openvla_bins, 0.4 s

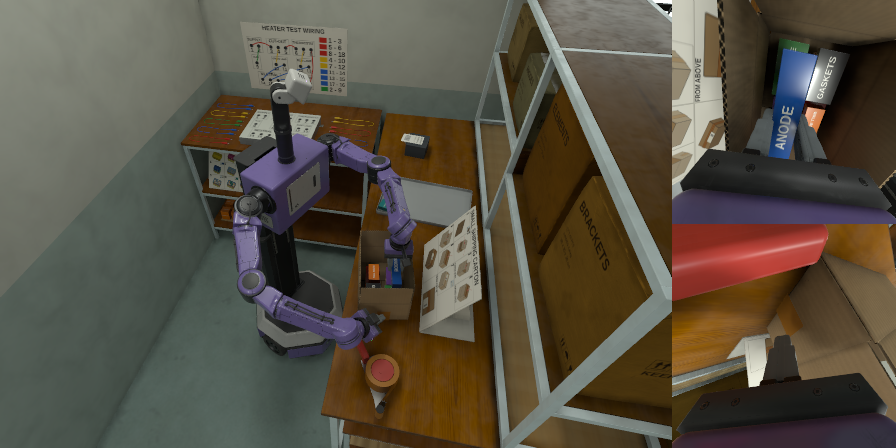R 153 329 1339, 58 -1 82, -55 -75 38, 0. L 215 152 1391, 1 69 72, -100 -3 5, 32. Base. Camera 1276, -1 -69 -72

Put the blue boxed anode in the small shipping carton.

128 128 128 128 128 128 0 128 161 162 128 128 128 69 128 128 128
